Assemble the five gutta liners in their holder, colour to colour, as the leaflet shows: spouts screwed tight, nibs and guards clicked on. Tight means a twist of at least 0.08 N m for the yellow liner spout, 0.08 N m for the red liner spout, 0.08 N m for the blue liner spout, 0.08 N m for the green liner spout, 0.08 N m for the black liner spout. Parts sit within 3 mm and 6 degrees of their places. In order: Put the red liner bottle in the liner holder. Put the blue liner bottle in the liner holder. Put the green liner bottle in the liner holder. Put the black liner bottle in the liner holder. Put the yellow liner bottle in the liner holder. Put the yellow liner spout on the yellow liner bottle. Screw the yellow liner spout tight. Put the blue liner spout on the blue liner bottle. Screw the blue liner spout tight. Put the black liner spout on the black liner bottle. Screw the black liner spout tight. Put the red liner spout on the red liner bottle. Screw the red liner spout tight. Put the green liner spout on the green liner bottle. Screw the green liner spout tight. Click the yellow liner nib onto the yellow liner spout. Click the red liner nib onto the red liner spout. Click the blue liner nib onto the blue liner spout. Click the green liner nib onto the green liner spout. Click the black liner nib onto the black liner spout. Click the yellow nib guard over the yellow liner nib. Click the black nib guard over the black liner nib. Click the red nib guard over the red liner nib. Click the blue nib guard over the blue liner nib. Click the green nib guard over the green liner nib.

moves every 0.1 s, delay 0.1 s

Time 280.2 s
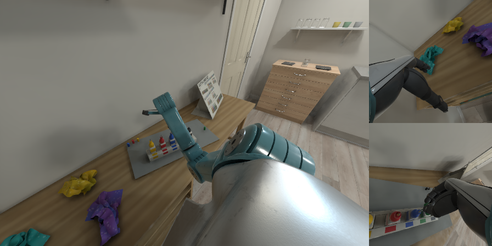C537 R486606380500600499518501598005t515537624i523558625m507558625e520606319 L415614227505600497587494450096t515512623i521394624m504394625e458616174 E440538

R519515507t501509497i499496499
R508512503t501507498i500497500m499496498
R502507500501501500500
R500502500i500497499
hold
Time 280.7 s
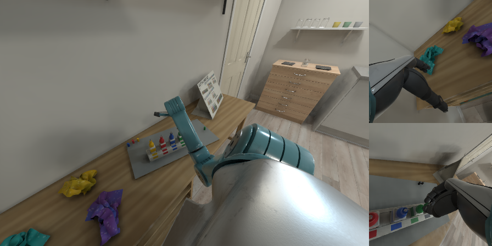C537 R495611383500600500525500597006t516537624i524558626m506558625e526608317 L415614227505600497587494450096t515512623i521394624m504394625e458616174 E440538

hold
hold
hold
hold
R500503500
R501505500
